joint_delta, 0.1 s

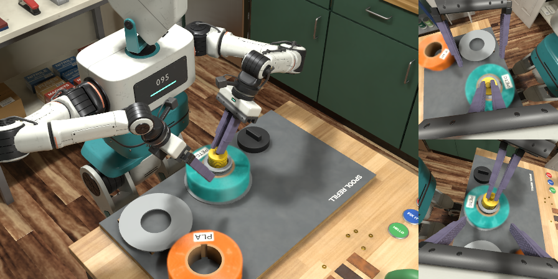R joints 136 57 -116 125 -56 58 -28, 380 -108 140, 15 49 -86, 99 -7 13, 128. L joints 88 25 -61 103 105 -92 160, 388 -15 148, -9 -46 -88, -98 19 0, 15. Torso joints 311. Base. Camera 1166 -808 1203, -53 51 -68, 71 70 -2

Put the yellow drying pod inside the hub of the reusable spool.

L476508489516481516495494 B500500500
